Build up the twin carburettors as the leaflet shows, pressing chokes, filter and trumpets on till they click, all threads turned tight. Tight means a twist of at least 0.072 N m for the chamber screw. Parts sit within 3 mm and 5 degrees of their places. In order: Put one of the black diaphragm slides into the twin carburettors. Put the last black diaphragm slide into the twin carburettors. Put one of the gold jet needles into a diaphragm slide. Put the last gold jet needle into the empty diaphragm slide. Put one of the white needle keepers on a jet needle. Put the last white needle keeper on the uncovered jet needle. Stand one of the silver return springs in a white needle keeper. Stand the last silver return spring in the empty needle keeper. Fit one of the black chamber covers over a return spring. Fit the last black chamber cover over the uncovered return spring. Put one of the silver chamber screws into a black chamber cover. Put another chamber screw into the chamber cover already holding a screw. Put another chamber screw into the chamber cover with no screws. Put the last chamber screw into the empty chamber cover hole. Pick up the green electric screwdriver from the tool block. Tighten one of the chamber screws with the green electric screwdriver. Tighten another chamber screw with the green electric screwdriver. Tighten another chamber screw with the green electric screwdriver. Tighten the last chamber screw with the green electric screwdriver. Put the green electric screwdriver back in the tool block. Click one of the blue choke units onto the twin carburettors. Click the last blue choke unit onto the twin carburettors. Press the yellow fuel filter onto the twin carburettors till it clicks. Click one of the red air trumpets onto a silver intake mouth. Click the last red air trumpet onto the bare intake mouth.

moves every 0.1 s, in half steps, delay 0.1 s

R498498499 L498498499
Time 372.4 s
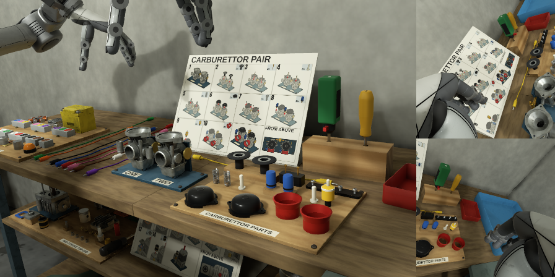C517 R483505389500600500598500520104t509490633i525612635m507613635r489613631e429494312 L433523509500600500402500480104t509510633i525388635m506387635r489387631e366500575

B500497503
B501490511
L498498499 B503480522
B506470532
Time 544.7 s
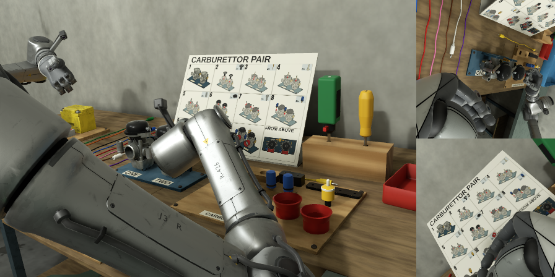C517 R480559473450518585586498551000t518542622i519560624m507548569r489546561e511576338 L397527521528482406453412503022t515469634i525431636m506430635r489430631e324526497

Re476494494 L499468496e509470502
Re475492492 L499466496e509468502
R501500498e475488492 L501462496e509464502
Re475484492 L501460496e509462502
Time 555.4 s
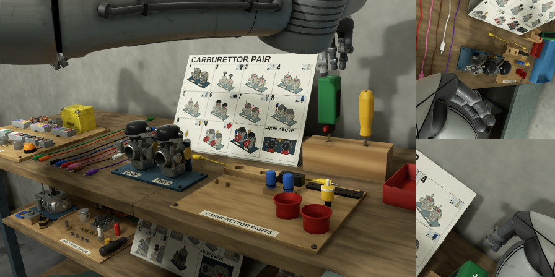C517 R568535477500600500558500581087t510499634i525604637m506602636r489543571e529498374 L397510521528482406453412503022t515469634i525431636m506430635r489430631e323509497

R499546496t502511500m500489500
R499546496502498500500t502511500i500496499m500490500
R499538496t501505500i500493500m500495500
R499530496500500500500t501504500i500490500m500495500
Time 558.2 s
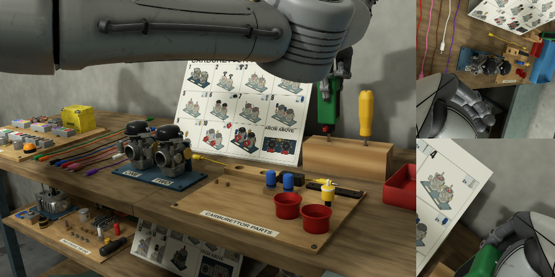C517 R568547477500600500558500582035t514522634i527573635m507574635r489544563e528505373 L397510521528482406453412503022t515469634i525431636m506430635r489430631e323509497

R499480496t506548480
R499460496t506548480r500501498
R497436497t506548480
R497418497t506549480r500502499
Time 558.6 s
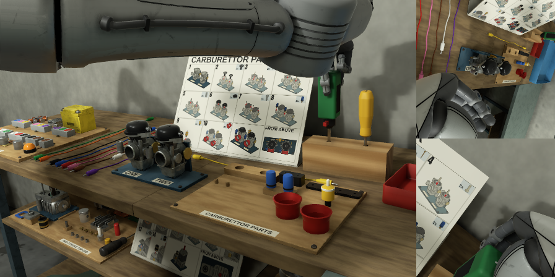C517 R568540477500600500558500582035t514522634i527573635m507573635r489545561e529501373 L398510521528482406453412503022t515469634i525431636m506430635r489430631e323509497

R495410497t506549480
R489410497t506549479
R462426495t506549479
R432442492t506549479
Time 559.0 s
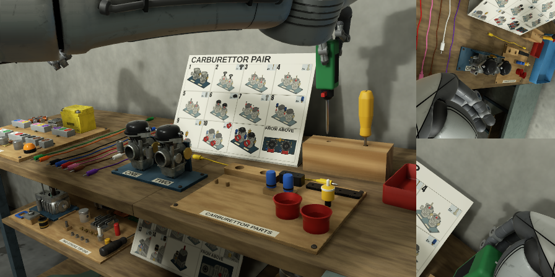C517 R564523477500600500558500582035t514522634i527573635m507574635r489547560e529492373 L397510521528482406453412503022t515469634i525431636m506430635r489430631e323509497

R411462491500502500500t506549479e504496493
R401474491t506548479e501504498
R395482491t506548479
R395484491499502502500t506548479
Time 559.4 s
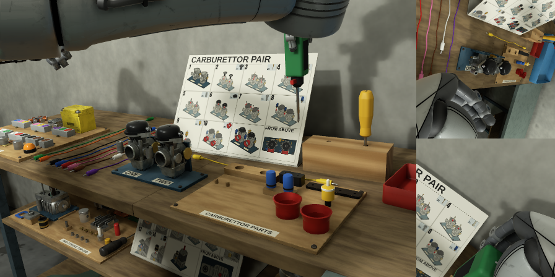C517 R547517476501600501559499581035t514522634i527573635m507574635r489547560e530491371 L397509521528482406453412503022t515469634i525431636m506430635r489430631e323509497

R395482493t506548479
R395482493t506548479
R393482491500502500500t506548480
R393484491t506548480
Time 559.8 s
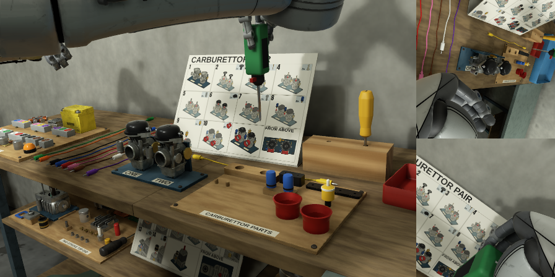C517 R521514474501600500560499580035t514522634i527573635m507574635r489547560e529489373 L397510521528482406453412503022t515469634i525431636m506430635r489430631e323509497

R395484491t506548479e482496537
R395486493t506548479e478496545
R393490493499502502500t506548479e473496550
R395494491t506548479
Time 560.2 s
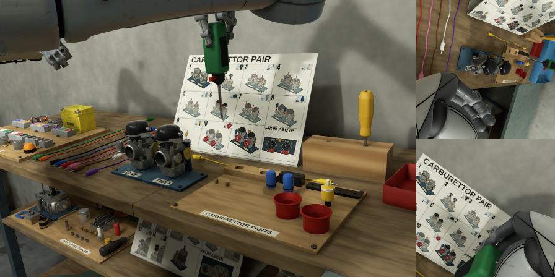C517 R499512474501600500561499579035t514522634i527573635m507574635r489547560e525487381 L397510521528482406453412503022t515469634i525431636m506430635r489430631e323509497

R401496491t506548480
R414500492t506548480i495474490
R441512494t506548480
R470522495t506548479
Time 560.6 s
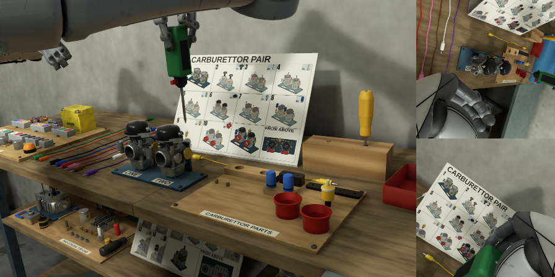C517 R481513473500600500561500579035t514522634i526573635m507574635r489547560e520486389 L397509521528482406453412503022t515469634i525431636m506430635r489430631e323509497

R490516494t506548480
Rt505548480
Rt505548480
Rt505548480
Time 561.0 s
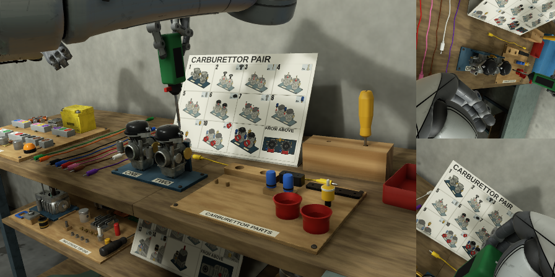C517 R479515472500600500561500579035t514522634i525574635m507574635r489547560e520488389 L398510521528482406453412503022t515469634i525431636m506430635r489430631e323509497

R500496498t505548480m499476489
R499500496t505548480
R499502496t505548480
R499506496t505548480
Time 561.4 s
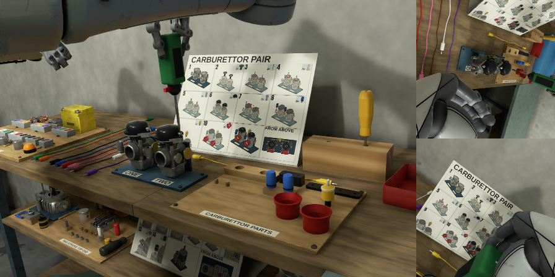C517 R479516473500600500561500579035t514522634i525574635m506574635r489547560e520488389 L397510521528482406453412503022t515469634i525431636m506430635r489430631e323509497

R499508496t505548480
R499508496t505548480
R501508496t505548480
R501510496t505548480 L501498496
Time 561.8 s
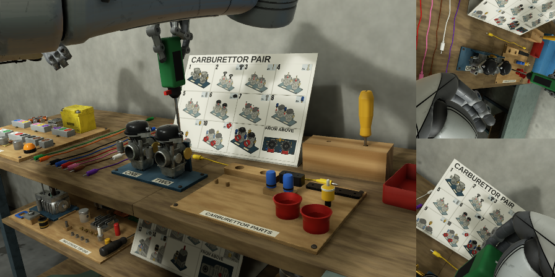C517 R479517473500600500561500579035t514522634i525573635m506573635r489547560e520489389 L397509521528482406453412503022t515469634i525431636m506430635r489430631e323509497

R501510496500502500500t504548480
Rt504548480
Rt504548480
Rt504548480i497474491
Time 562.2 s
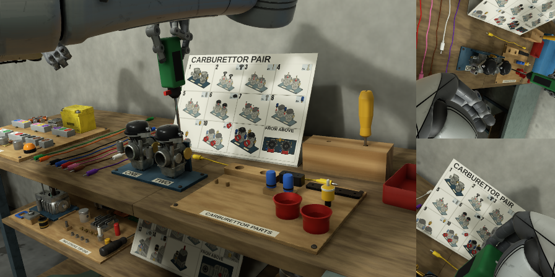C517 R479518472500600500562500579035t514522634i525573635m506573635r489547560e520489389 L397510521528482406453412503022t515469634i525431636m506430635r489430631e324509497

Rt504548480
Rt504548480
Rt504548480
Rt504548480
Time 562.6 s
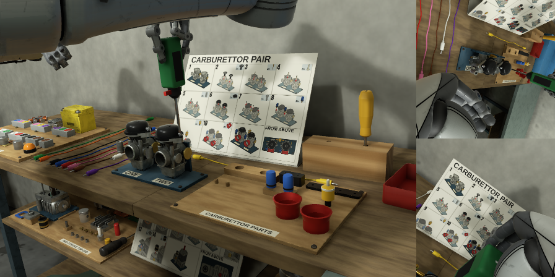C517 R479518472500600500562500579035t514522634i525573635m506573635r489547560e520489389 L397510521528482406453412503022t515469634i525431636m506430635r489430631e324509497

Rt504548480
Rt504548480
Rt503548480
Rt503548480
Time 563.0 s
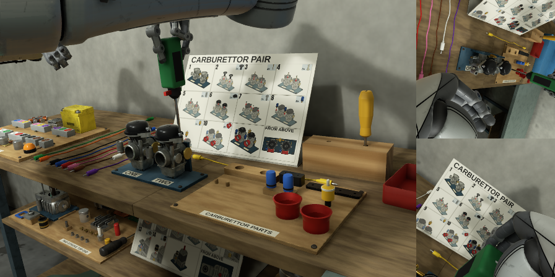C517 R479518472500600500562500579035t514522634i525573635m506573635r489547560e520489389 L397510521528482406453412503022t515469634i525431636m506430635r489430631e324509497

Rt503548480
Rt503548480
Rt503548480
Rt503548480
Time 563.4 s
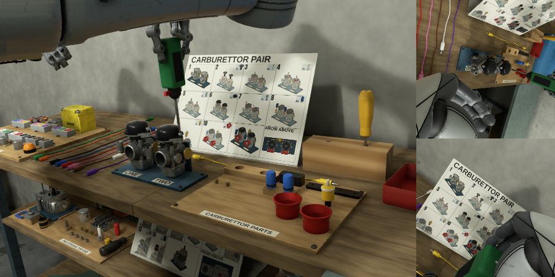C517 R479518472500600500562500579035t514522634i525573635m506573635r489547560e520489389 L397509521528482406453412503022t515469634i525431636m506430635r489430631e323509497

R501508498t503548480
Rt503548480
R501508496t503548480
Rt503548480
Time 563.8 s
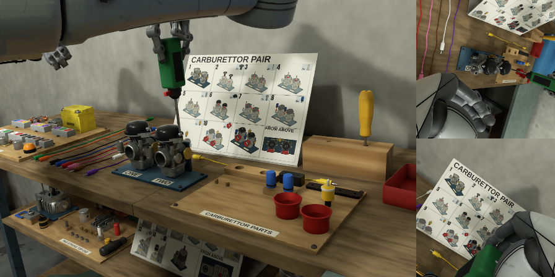C517 R479518473500600500562500579035t514522634i525573635m506573635r489547560e520489389 L397509521528482406453412503022t515469634i525431636m506430635r489430631e323509497

R501510496t502548480
Rt502548480
Rt502548480
Rt502548480
